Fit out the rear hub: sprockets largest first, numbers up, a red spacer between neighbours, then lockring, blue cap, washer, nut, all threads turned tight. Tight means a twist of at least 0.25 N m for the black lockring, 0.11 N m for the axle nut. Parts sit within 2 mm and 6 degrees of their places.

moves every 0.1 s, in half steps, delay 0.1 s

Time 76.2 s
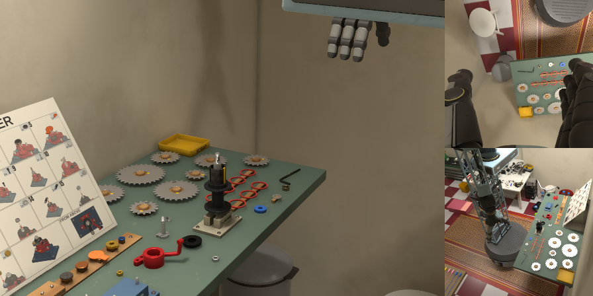C521 R578566582500600500436500423152t500408676i530590678m500590678r470590678e584392534

R500502500
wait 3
R500500500e501500490
Re501502485
hold
Re501502485
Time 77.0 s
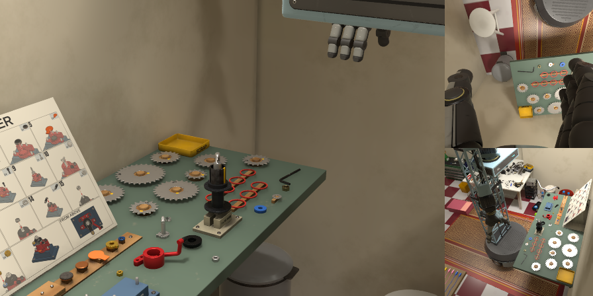C521 R578566582500600500436500423152t500408676i530590678m500590678r470590678e584392533

Re502504484
Re502506482
Re502504482
Re503506480
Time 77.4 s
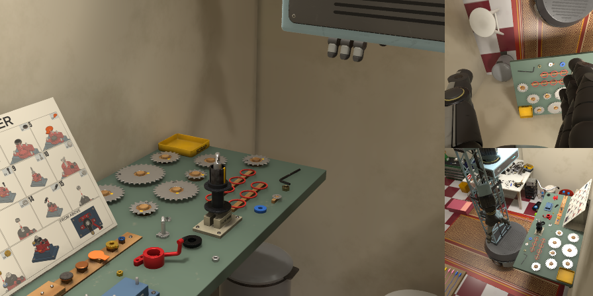C521 R578566582500600500436500423152t500408676i530590678m500590678r470590678e585393530

Re502508477
Re501508475
R501500498e501510473
Re501512473
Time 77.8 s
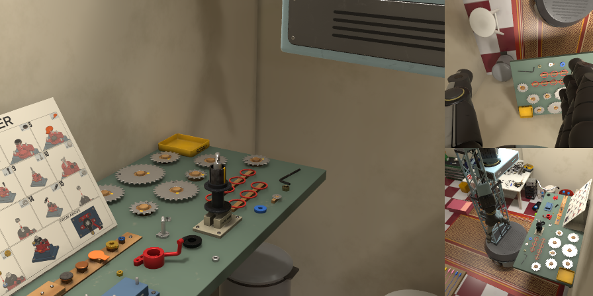C521 R578566582500600500436500423152t500408676i530590678m500590678r470590678e585396526

Re501512473
Re502514471
Re503516469
Re501518468
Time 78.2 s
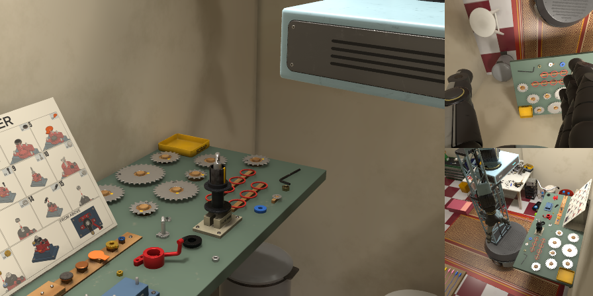C521 R578566582500600500436500423152t500408676i530590678m500590678r470590678e585399521

Re499518468
Re499520468
Re499520468
Re499520468
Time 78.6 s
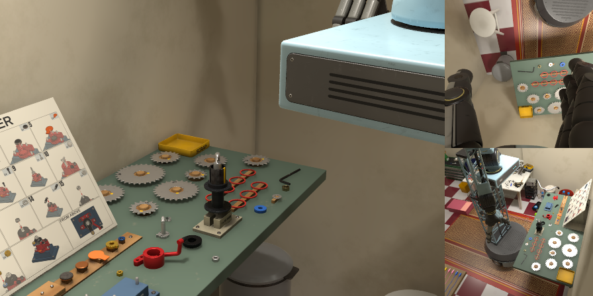C521 R578566582500600500436500423152t500408676i530590678m500590678r470590678e585403514

R500502500e499522468
Re499524468
Re499524468
Re498524470
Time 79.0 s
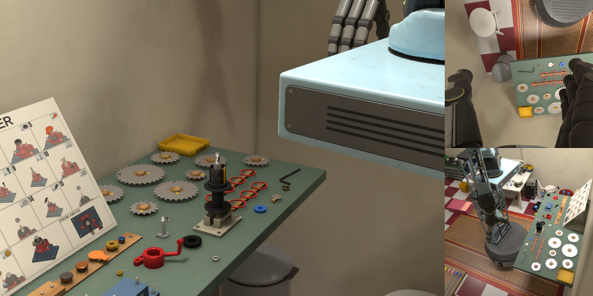C521 R578566582500600500436499423152t500408676i530590678m500590678r470590678e585408508

Re496524471
Re496524471
Re497526471
Re496526471
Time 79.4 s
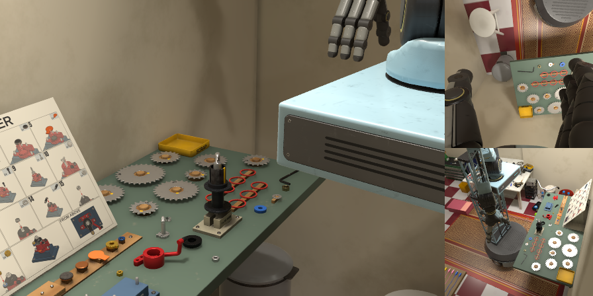C521 R578566582499600500436499423152t500408676i530590678m500590678r470590678e584413502

Re496528471
Re496528471
Re495528473
Re497528473
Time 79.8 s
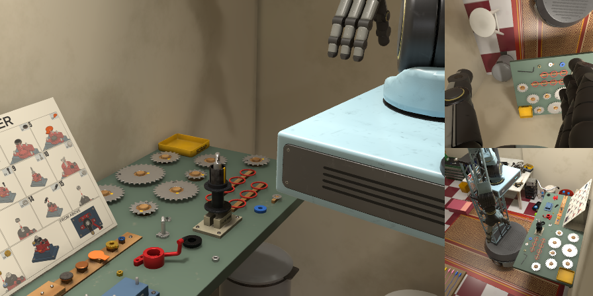C521 R578566582499600500436499423152t500408676i530590678m500590678r470590678e583419496

Re497530473
R501504498e494532475
Re494532475
Re494532475
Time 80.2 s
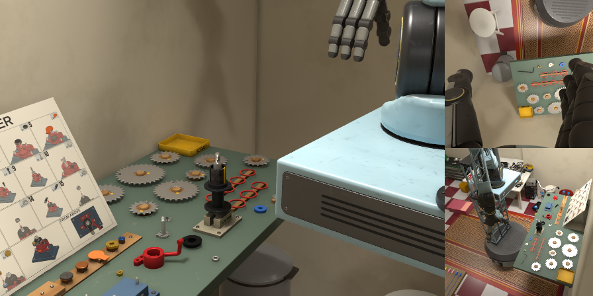C521 R578566582499600500436499423152t500408676i530590678m500590678r470590678e582426490

Re494532475
Re495532477
Re495532479
Re495532479
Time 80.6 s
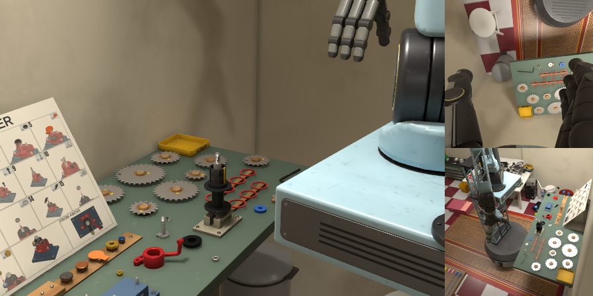C521 R578566582499600500436499423152t500408676i530590678m500590678r470590678e581433485

Re495534479
R501504498e497534480
Re496530482
Re496526486
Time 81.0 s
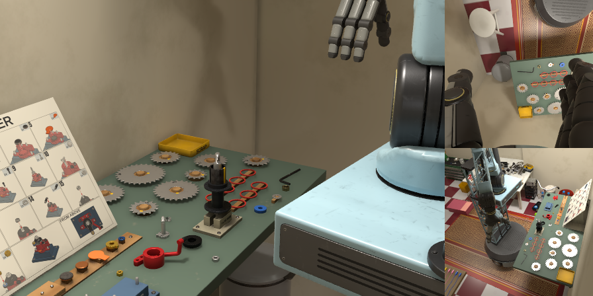C521 R578566582499600500436499423152t500408676i530590678m500590678r470590678e580440481

Re498522489
Re497520490
Re496518492
R499504502501500498500e498516493
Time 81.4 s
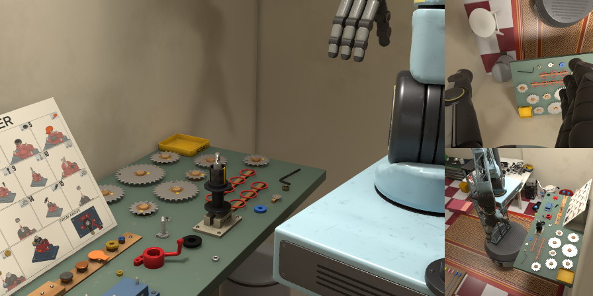C521 R578566582499600500436499423152t500408676i530590678m500590678r470590678e580445478

Re498514493
hold
Re499510496
hold
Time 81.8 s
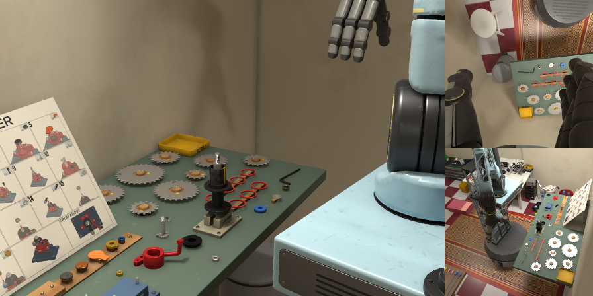C521 R578566582500600500436500423152t500408676i530590678m500590678r470590678e579448477

R501504498
Re499504497
hold
hold
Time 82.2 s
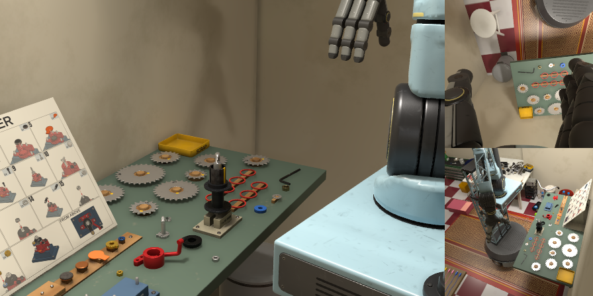C521 R578566582500600500436500423152t500408676i530590678m500590678r470590678e579449476

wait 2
Ri500502499r500502499
Ri500511495r500511495
Ri500517491r500517491
Ri500523487r500523487
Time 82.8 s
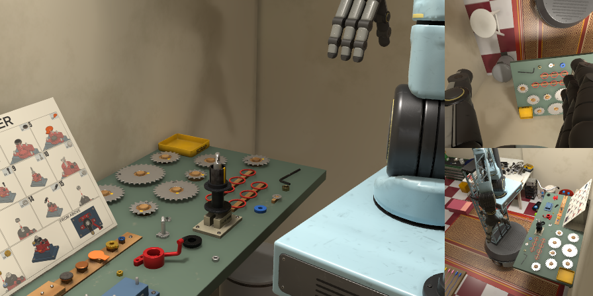C521 R578566582500600500436500423152t500408676i530596676m500590678r470596676e579450476

Ri500521487r500521487
Ri500518487r500518487
hold
hold
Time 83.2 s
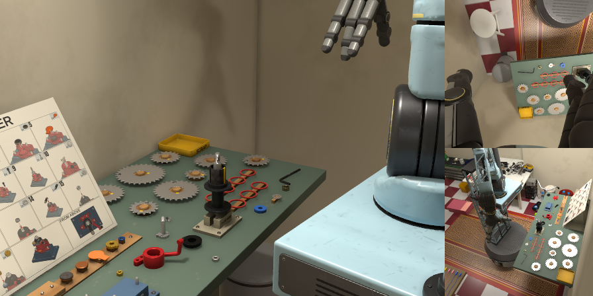C521 R578566582500600500436500423152t500407676i530622659m500590678r470622659e579450476

Ri500503497r500503497
R493506502
R480512501i500504497r500504497
R461522503t500503500i500503497m500497500r500503497
R443530505t500507500m500493500
R427538508500498500500t500510500m500491500
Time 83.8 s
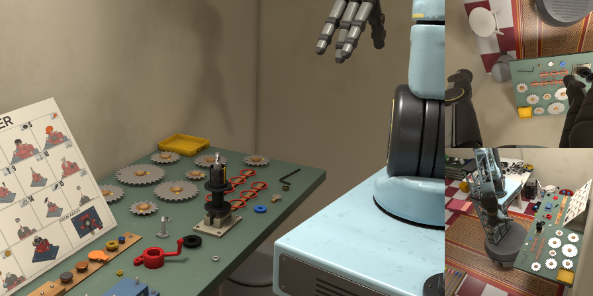C521 R573568582500600500436500423152t500408676i530624658m500589678r470624658e579450477

R414544510t500510500m500490500
R406548509t500510499m500490499
R403550510t500508499m500490499
R403550510502498501500t500507500m500490500
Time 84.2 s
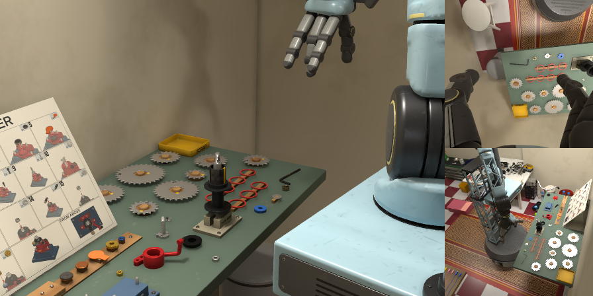C521 R556577584500600499437500423133t500420676i530625657m500576679r470625657e576452485

R403550510t500506500m500490500
R404548508499498502500t500507500m500494500
R403550510499498502500t500507500m500495500
R403550510t500508500m500495500
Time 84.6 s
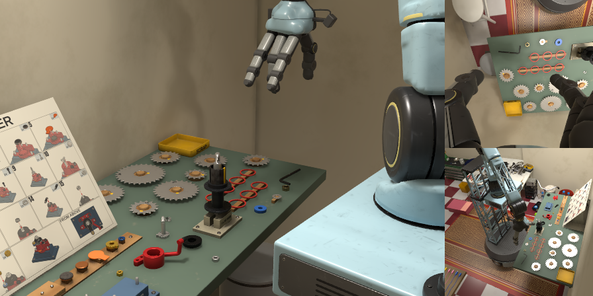C521 R535587586501600499437500422113t500428676i530625657m500565678r470625657e571456495

R404550508502498501500t500501500m500498500
R404550508t500502500i500497503m500489500r500497503
R403548510t500498499i500500501m500499500r500500501
R403550510501498503500t500502499
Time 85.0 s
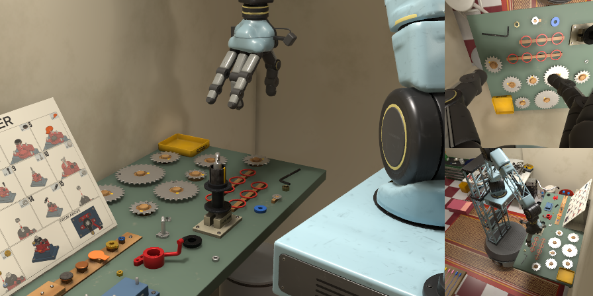C521 R514598588501600499438500421104t500433676i530624657m500560678r470624657e562463507

R403550510t500503500i500501499m500502500r500501499
R405550511t500505500m500502500
R405548511m500501500
R404548508502498501500i500502498r500502498
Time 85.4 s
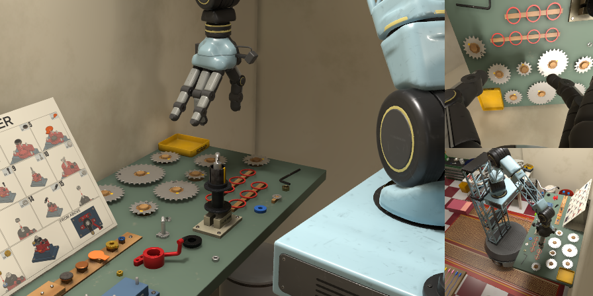C521 R493608590500600499439500421101t500435676i530623658m500559678r470623658e551471517

R404550508
R404550508
R403550510
R403550510501498503500
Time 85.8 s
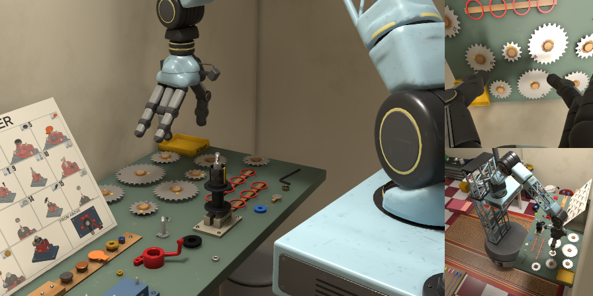C521 R472619592501600500439500421099t500437676i530623659m500560678r470623659e537482525

R406552509
R416550508
R432548507502498501500r500503497
R453544507
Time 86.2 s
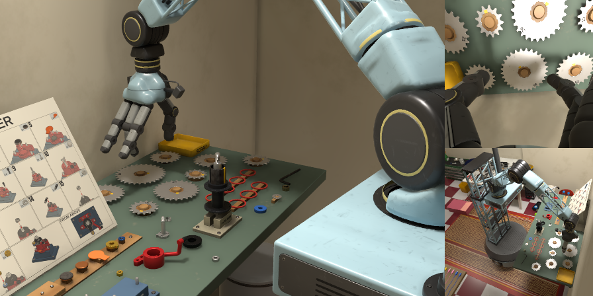C521 R452629594501600500440500420099t500437676i530623659m500560678r470623659e524495531

R473536503
R489524500
hold
R500504500
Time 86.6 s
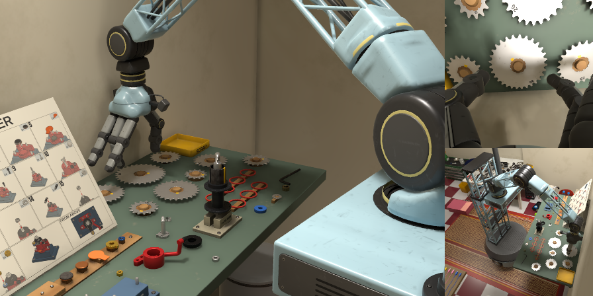C521 R445637595501600500440500420099t500437676i530623659m500560678r470622659e518502533

hold
hold
hold
R501514498
R503528497
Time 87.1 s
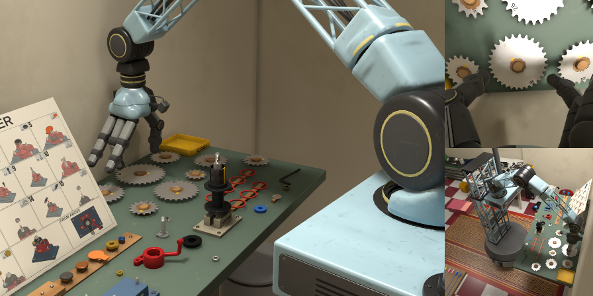C521 R445637595500600500441500420099t500437676i530623659m500560678r470622659e518502533

R503536497
R501534496
R501526496
R501518498
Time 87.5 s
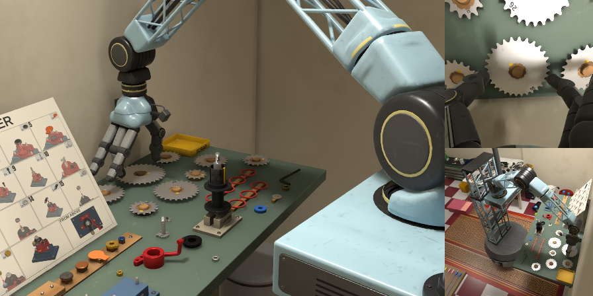C521 R445643594500600500440500420099t500437676i530623659m500560678r470622659e517505535

R500510500
R500506500t500502500i500502498m500498500r500502498
R500504500t500505500m500495500
R500504500
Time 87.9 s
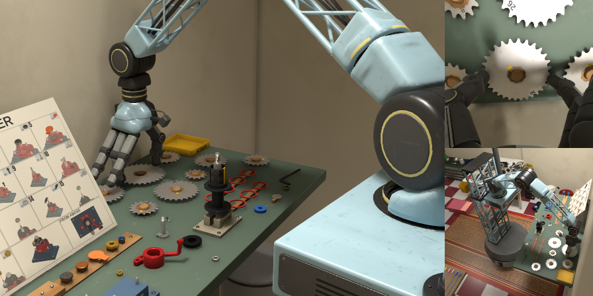C521 R445646594500600500441500420099t500438676i530623659m500560678r470622659e516506535

Rm500495500
Rt500498500m500495500
Rt500498500m500495500
Rm500495500
Rt500501500m500499500
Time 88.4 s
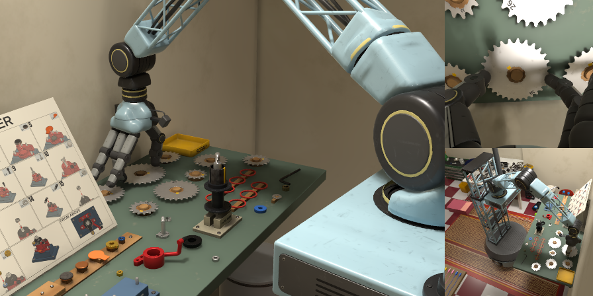C521 R445646594500600500441500420093t500439676i530622660m500555678r470621660e516506535

R502502501t500506500i500502498m500493500r500502498
Rt500510500i500498502m500486499r500498501
Rt500513500i500494505m500482499r500494505
Ri500492506r500493505
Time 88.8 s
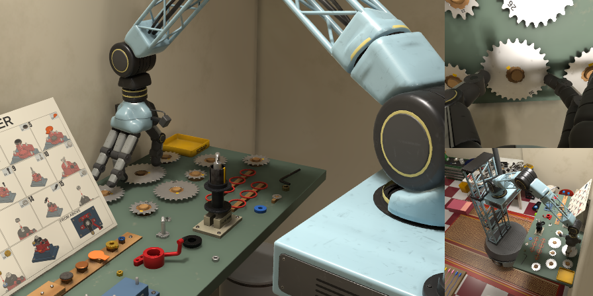C521 R446646594500600500441500420092t500439676i530621661m500554678r470619662e516506535

Rt500514500i500492506m500481499r500494504
R500504500i500494504r500496503
Ri500498501m500480498r500499500
hold
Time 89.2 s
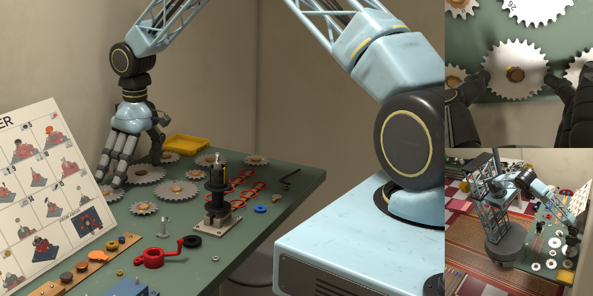C521 R446646594500600500441500420092t500439676i530608670m500554678r470607671e516506535

hold
Ri500504498r500495503
R498500499r500492505
R498494499
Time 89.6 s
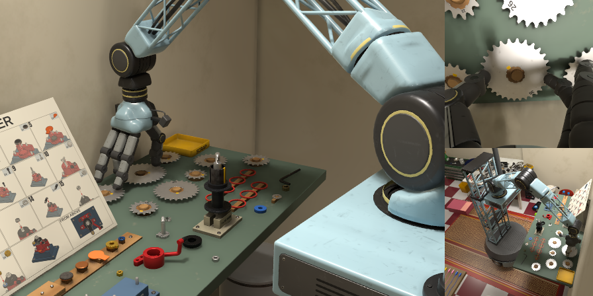C521 R446646594500600500441500420092t500439676i530604673m500554678r470607670e516506535

R500484500
R500468500i500499500
R500460500
R501472498i500497501
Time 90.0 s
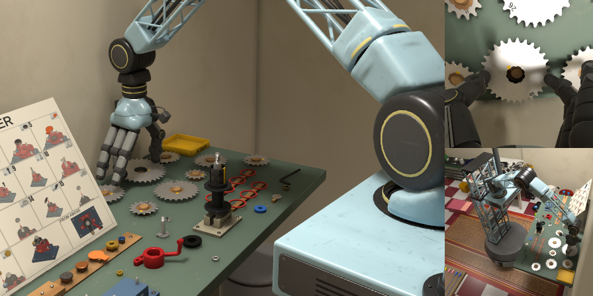C521 R445642594500600500441500420092t500439676i530607671m500554678r470600675e517504534

Ri500495503
Ri500494503
Ri500494503
R500498500
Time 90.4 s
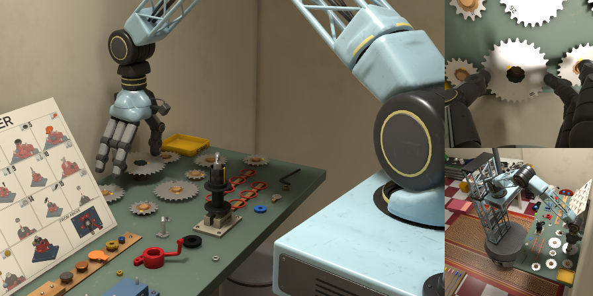C521 R445639594500600500441500420092t500439676i530602673m500554678r470600675e518502533

R503488497i500496502
R507476492500502500500
R517464476498506499500
R528458463498510499500
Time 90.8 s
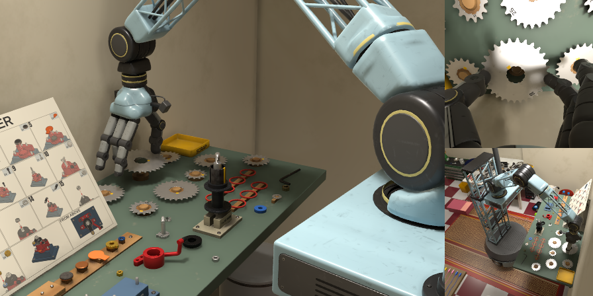C521 R446636593500600500440500420092t500439676i530597676m500554678r470600675e519500532

R542450447499514497500
R553446436497516497500
R555446430497516497500
R557448429497516497500
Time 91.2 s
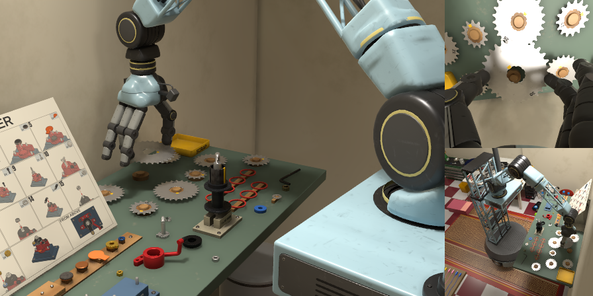C521 R454625582501600499433500426094t500438676i530596676m500555678r470600675e525487524

R556448427496516499500
R555448428494518498500
R557448429495518496500
R555450428495516496500
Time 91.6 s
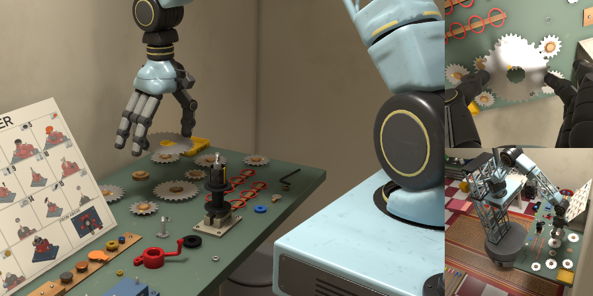C521 R466614567502600497424500435094t500438676i530596676m500555678r470600675e534472511

R556448426497516497500
R555448428496516499500
R557450429494516498500
R557454429495516496500
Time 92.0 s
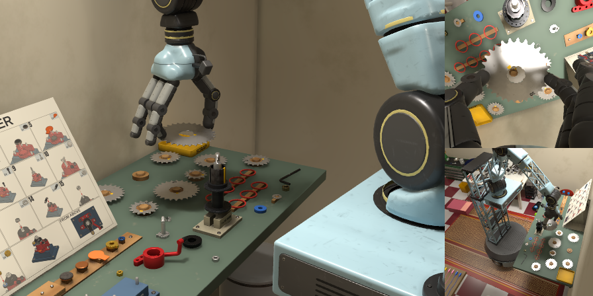C521 R478602552502600496417499445094t500438676i530596676m500555678r470600675e544460495

R558470427495516496500
R555496428494516498500
R542538447494518498500
R523570470494516498500
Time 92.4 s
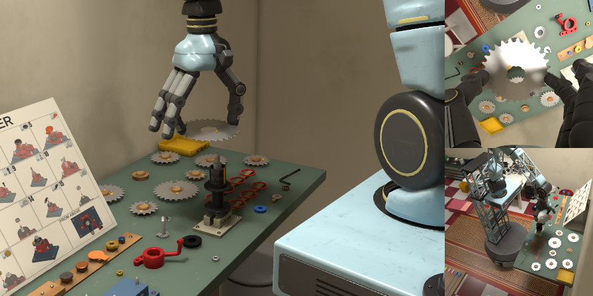C521 R491596536503600493410499455094t500438676i530596676m500555678r470600675e552452480

R508576490496514499500
R503562497496512499500
R501540498498508499500
R498524499
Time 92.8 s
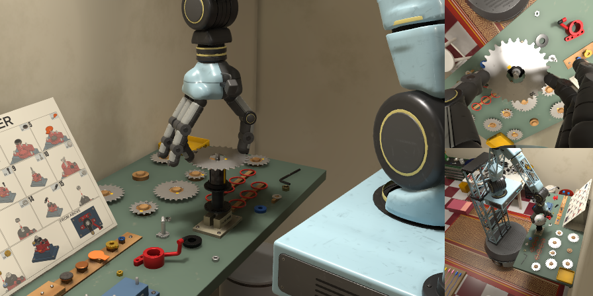C521 R494610532503599489406499466094t500438676i530596676m500555678r470600675e549455487

R500510500
hold
hold
hold
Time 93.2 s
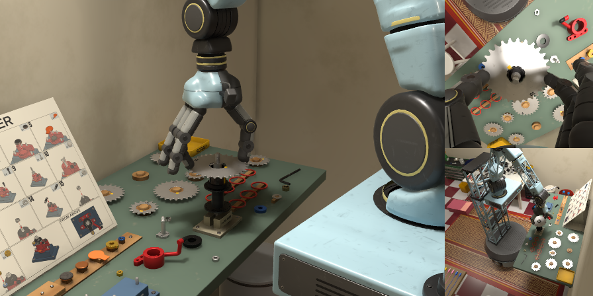C521 R494613532503599489406499467094t500438676i530596676m500555678r470600675e547456489

hold
R499504502
R499506502499500497500
R497508501
R497508501
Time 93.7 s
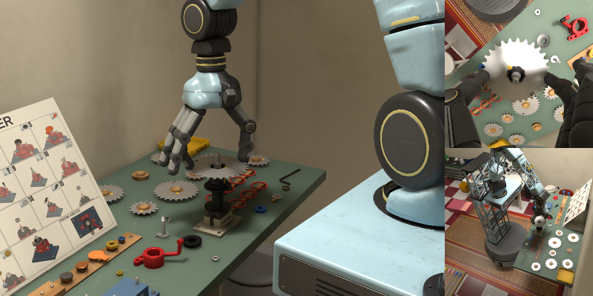C521 R494614533504599489406500467094t500438676i530596676m500555678r470600675e547457489

hold
hold
R500502500
hold
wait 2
